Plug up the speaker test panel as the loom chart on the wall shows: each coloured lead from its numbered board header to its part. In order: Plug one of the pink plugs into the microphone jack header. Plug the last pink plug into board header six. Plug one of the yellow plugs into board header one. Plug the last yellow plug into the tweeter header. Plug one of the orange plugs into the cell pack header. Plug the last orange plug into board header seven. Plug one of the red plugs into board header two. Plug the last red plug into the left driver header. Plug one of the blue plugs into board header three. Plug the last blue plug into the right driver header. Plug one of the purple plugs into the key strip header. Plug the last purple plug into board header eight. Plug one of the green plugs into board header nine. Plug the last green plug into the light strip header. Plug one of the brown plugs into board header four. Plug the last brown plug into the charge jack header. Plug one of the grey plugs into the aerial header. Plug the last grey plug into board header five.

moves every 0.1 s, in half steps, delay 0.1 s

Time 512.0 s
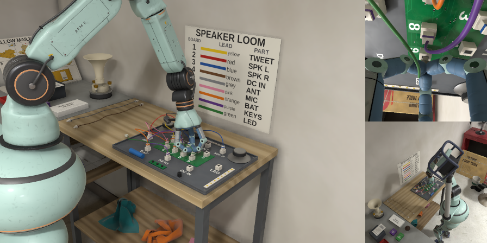C522 R509637520518596479591492540002t500492631i506504632m490505632e459502515

Rm503500501
Rt500497502i501500500
R500500500
Rt500497503
Rm502501500
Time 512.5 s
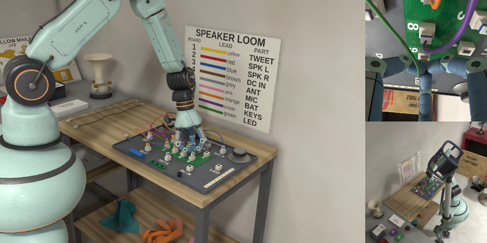C522 R509636521518596479591492540003t500490632i508505633m492505633e459501515

Rt500498502
hold
hold
hold
R503506500
Rm500500499
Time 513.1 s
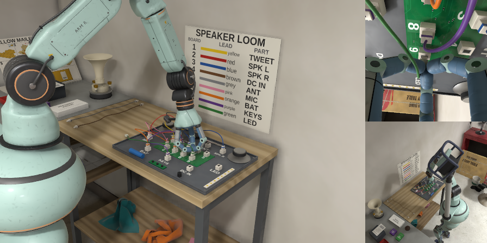C522 R509637521518596479591492540003t500490632i508505633m493506633e459502515

R500508500
hold
Rm499499500
Rm499499501
Rt500497504
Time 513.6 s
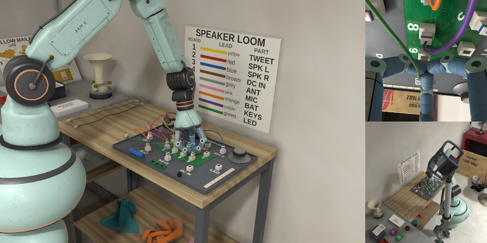C522 R509637521518596479591492540003t500491631i508505633m492505632e459502515

hold
R502508499m499499501
Rt500497504
R503510500
R503510500
